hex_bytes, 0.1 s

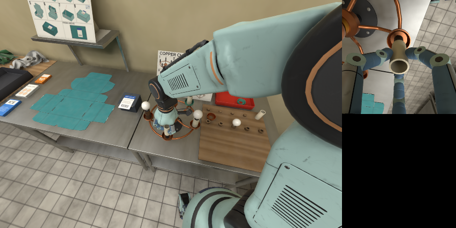R -18 506 288, 1 100 0, -47 0 -88, 24, tips 0 -19 146, 17 10 147, -18 10 146. Base. Head -4 54. Camera 1547, 0 81 59, 100 0 0

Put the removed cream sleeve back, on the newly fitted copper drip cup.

7FE80187E800800800F02800800800811809809800800800800800800800800
